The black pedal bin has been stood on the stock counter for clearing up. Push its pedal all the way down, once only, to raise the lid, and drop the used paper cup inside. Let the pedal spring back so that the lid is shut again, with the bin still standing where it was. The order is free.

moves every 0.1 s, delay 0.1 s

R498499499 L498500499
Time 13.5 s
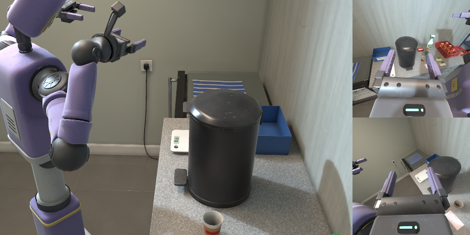C532 R473588491544511589587521454068e443629419 L430595563594508468467507406068e346629590

R498501499 L498501499
R499505500e495503498 L499504500e501505500
R499510500e492506497 L499509500e502511501
R498514499e492511497 L498515500e501516501
R498518499e494516498 L498519500e500520500
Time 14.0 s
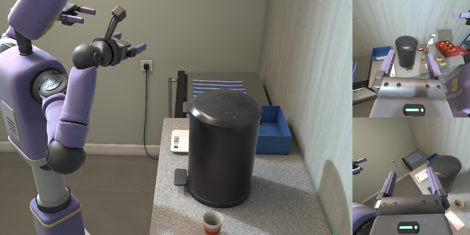C532 R473592491544511589587521454068e440631418 L430598563594508468467507406068e346631590

R499522500e491518498 L498522499e498521499
R499525500e489520498 L499525499e496521498
R498522499e493520499 L498523499e497521499
R498519499e497518500 L498519499e500520500
R499516499e498515500 L499516500e501517501
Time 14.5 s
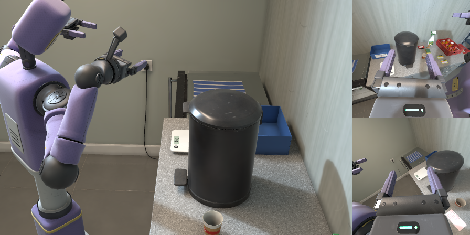C532 R473604491544511589587521454068e436641417 L430610563594508468467507406068e345642590

R499517499e498516500 L499517500e500518501
R499520499e498519500 L498520499e500520500
R499519499e498518500 L498519499e501520501
R498519500e498518500 L499520499e501521501
R498521500e497519500 L499521500e500521500
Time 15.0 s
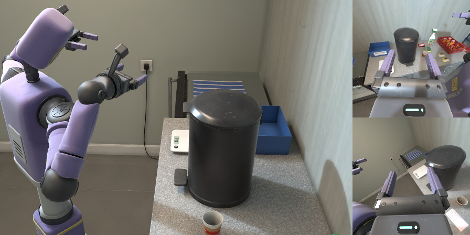C532 R473615491544511589587521454068e434651417 L430621563594508468467507406068e345653590

R499520499e497519500 L499520500e500520500
R499518499e498518500 L498518499e500519501
R499519499e499518500 L498519499e501520501
R499522499e498521500 L499522499e500522501
R499521500e499521501 L499521500e501522501
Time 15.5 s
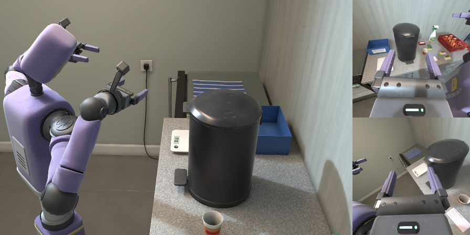C532 R473626491544511589587521454068e433661417 L430632563594508468467507406068e345664590

R498521500e498520501 L498521500e500522501
R498520499e498520501 L498521499e500521501
R499522499e498521501 L499522499e499521501
R499522499e498521501 L499522499e500522501
R499521499e498520501 L498521499e502523501
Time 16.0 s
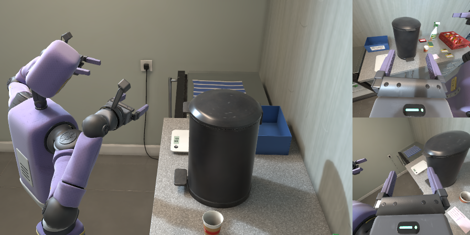C532 R473638491544511589587521454068e432673417 L430645563594508468467507406068e345676590

R499517499e499518501 L498517499e503521502
R498513499e500514501 L499513499e504517503
R498509499e499509500 L499508499e502510502
Re498503500 Le501504501
hold
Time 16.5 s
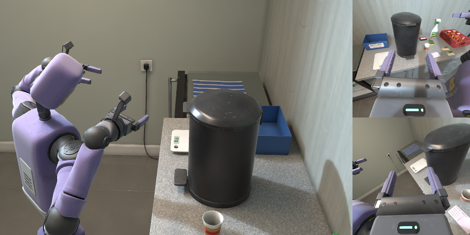C532 R473646491544511589587521454068e431682418 L430652563594508468467507406068e346686591

hold
L499501500
hold
L499501499500500500494
R503504497499502501500 L504505499500499501500
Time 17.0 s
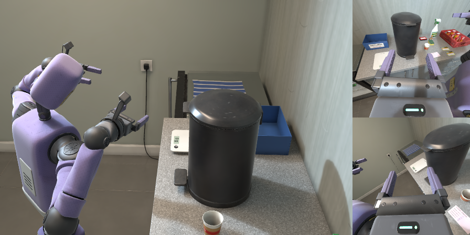C532 R473646491544511589587521454068e430682418 L430652563594508468467507406068e346686591

R508510493498503501500 L512511499501499503481
R514517489496506503500 L522521499501498506500
R520524485495509504500e494510500 L530529498501497508487
R525530482494510505500e498512501 L535535496501497510500
R527534480493512506500e500512502 L537537495501496510489
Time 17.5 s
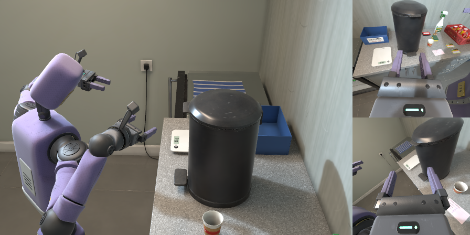C532 R480655486553519583580522444068e428684418 L441663563594518471470505405036e354687594

R528537480492513506500e501512502 L537539493502496510500
R527537481491513506500e499505501 L535539491502496509492
R526538483491513506500e494499499 L535539490501496509500
R524539484492513506500 L534540489501496509493
R523540485492513506500 L533540487501497509500
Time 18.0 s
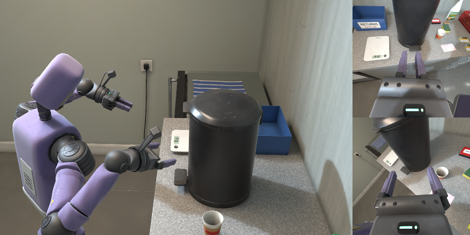C532 R496675476566537565563520425068e427689418 L462684558591535478475502403011e376695595

R523541486492513507500 L533540486501497508497
R522542488491513507500e509487498 L532540484501497507500
R520543490491514506500e515491499 L532540483501497507500
R519543493492514506500e520496501 L531539483501497507500e518508489
R517543495492513506500e525500502 L530540481501497507495e529513475
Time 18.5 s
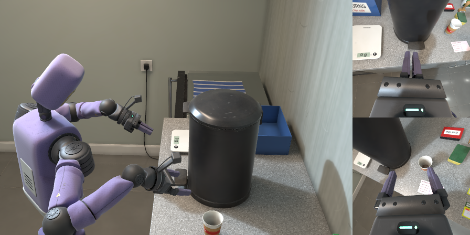C532 R509699470574553541540514409068e429684418 L481706550586549483480501402005e395704587

R515544496492512506500 L529540480501497507500
R514544498492512506500 L529539479500497507500
R511541501492512505500 L527537479500497506500
R508536503493510504500 L523534480500498505500
R504526503496507503500 L517526485500499504500
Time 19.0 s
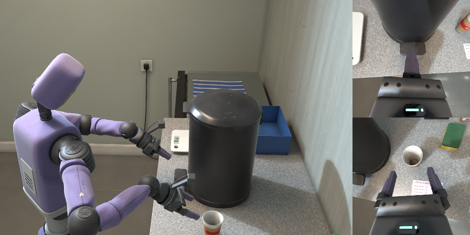C532 R518723469574565516518503402068e443685420 L498728539580559488485500401000e410710572

R502517502497505502500 L511518490500499502500
R500509502 L504509494500499501500
hold
L498500500
hold
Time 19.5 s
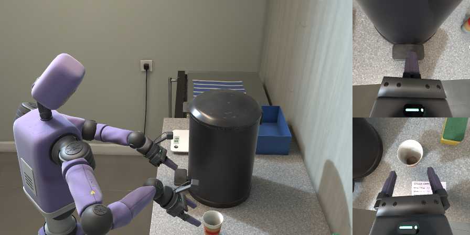C532 R520730470573568509512500401068e450686423 L503735535578562489486500401000e415711565

hold
hold
R498498500 L498498500
R497498500 L497498500
hold
hold
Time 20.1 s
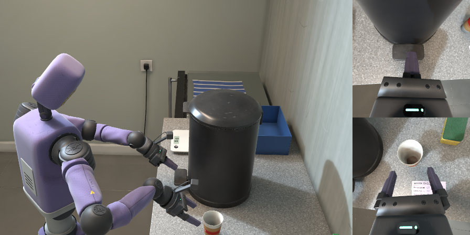C532 R519730470573568509512500401068e450686423 L503734535578562489486500401000e415711565

R498499500
hold
R501502500
R507507501
R513512503 L498499500
R518517504
R520520503
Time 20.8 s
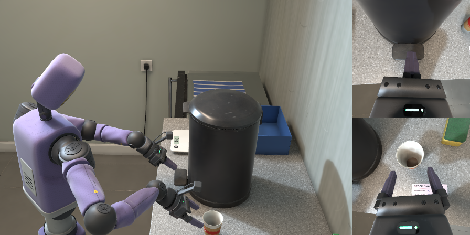C532 R523733470573568509512500401068e454686424 L503734535578562489486500401000e415711565

R519519503500500500500
R517517502
R514514501
R509510501
R503504501
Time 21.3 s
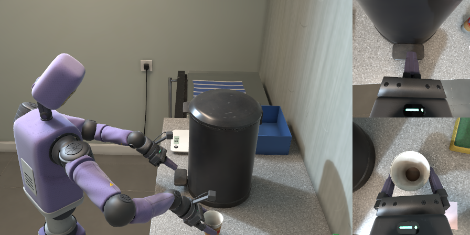C532 R534743472573568509512500401068e465685431 L503734535578562489486500401000e415711565

hold
hold
R498499500500500500497
hold
hold
